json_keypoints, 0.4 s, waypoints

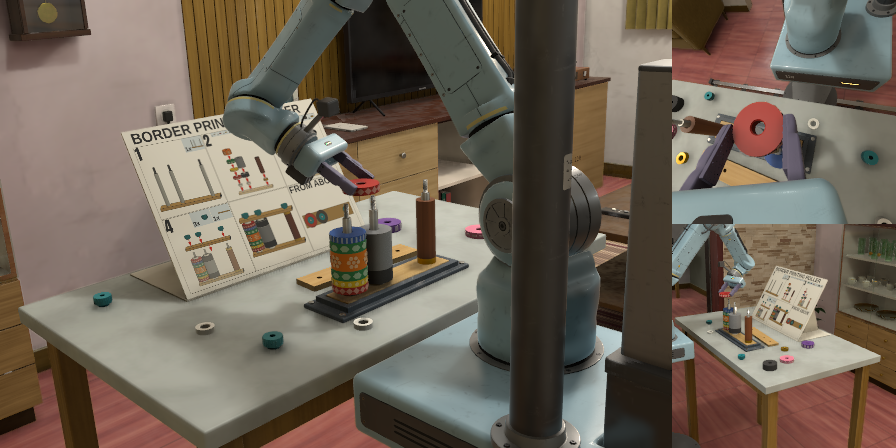R 375 19 204, -76 -30 -57, -37 93 0, 56. Base. Camera -436 779 489, 71 -64 -30, -68 -73 -5
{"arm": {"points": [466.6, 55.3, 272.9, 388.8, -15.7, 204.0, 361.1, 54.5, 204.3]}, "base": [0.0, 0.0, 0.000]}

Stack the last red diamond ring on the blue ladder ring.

{"arm": {"points": [487.6, 67.9, 246.7, 408.9, -0.8, 177.9, 382.9, 65.1, 178.2]}, "base": [0.0, 0.1, 0.000]}
